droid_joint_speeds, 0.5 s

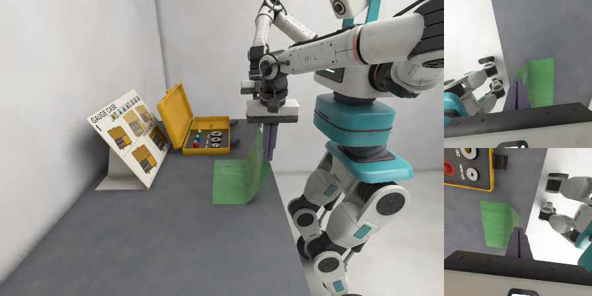R joints 132 25 -131 120 -56 40 -17, 371 -42 161, 2 29 -96, -100 7 0, 2. L joints 126 54 -126 119 111 -70 141, 390 216 162, -1 -14 -99, 100 -7 1, 2. Torso joints 336. Base. Camera 546 845 497, -3 -90 -43, -100 5 -3

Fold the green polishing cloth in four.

[-0.01, -0.02, -0.02, 0.06, -0.08, -0.07, 0.09, 1.00, -0.06, 0.06, 0.04, 0.07, -0.08, 0.00, 0.05, 1.00, 0.001, 0.000, 0.000, 0.000]
